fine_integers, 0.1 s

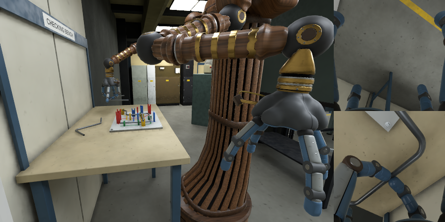R 733 -377 118, 1 -1 -100, 100 -8 1, 2, tips 0 -10 161, 142 0 161, 0 12 161, -139 0 161. L 235 721 121, 9 1 -100, -24 -97 -3, 195, tips 0 110 179, 110 0 179, 0 -110 179, -110 0 179. Base. Camera 543 998 344, -19 -95 -24, -98 20 0
73349,-37686,11751,23013,21170,26,175,0,-971,16092,14153,3,16149,29,1165,16095,-13907,2,16103,23524,72063,12103,-30962,3735,-1359,19540,0,10978,17882,10985,0,17878,0,-10984,17878,-10984,1,17878,0,0,0

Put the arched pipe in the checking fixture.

70343,-33141,13078,22998,21396,-42,0,0,305,14968,14584,2,15720,25,-840,14324,-13969,2,16047,23548,72050,12106,-30959,3738,-1370,19540,0,10979,17881,10987,0,17877,0,-10987,17877,-10986,1,17877,-4,3,-3
